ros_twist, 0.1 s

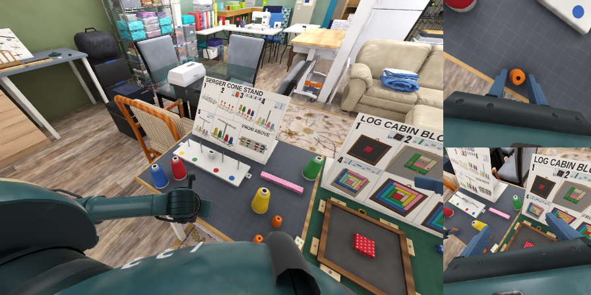R 396 -320 325, 69 32 -65, 43 -90 0, 110. L 340 180 17, 40 4 -91, 9 -100 0, 39. Base. Head 18 44. Camera 108 25 569, 69 22 -70, 30 -95 0

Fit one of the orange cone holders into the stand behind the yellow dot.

right_twist: {linear: {x: 0.000, y: 0.000, z: 0.000}, angular: {x: 0.00, y: 0.00, z: 0.00}}
right_gripper: {position: 0.110}
left_twist: {linear: {x: 0.000, y: 0.000, z: 0.000}, angular: {x: 0.00, y: 0.00, z: 0.00}}
left_gripper: {position: 0.017}
cmd_vel: {linear: {x: 0.000, y: 0.000}, angular: {z: 0.00}}
head: {pan: 0.00, tilt: 0.00}
